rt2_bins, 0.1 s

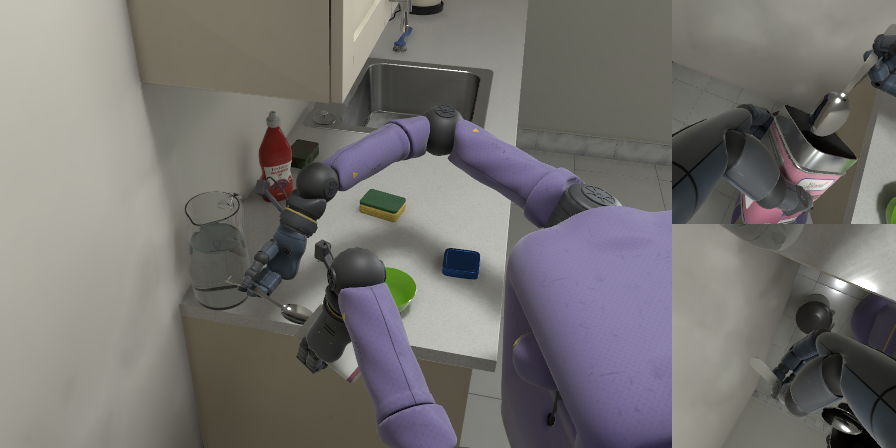R 622 -228 191, 64 76 -12, -6 -11 -99, 0, tips 17 35 104, 26 46 105, 7 46 105. L 487 -120 170, -33 -59 -74, -68 -39 62, 67, tips 16 0 106, 26 -83 106, 7 -83 106. Camera 551 641 929, -7 -81 -58, -100 8 0

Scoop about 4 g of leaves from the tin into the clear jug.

0 123 132 125 128 129 128 255 128 128 128 128 128 128 128 128 128 128 128 128 128 128 128 92 128 128 128 128 128 128 128 128 128
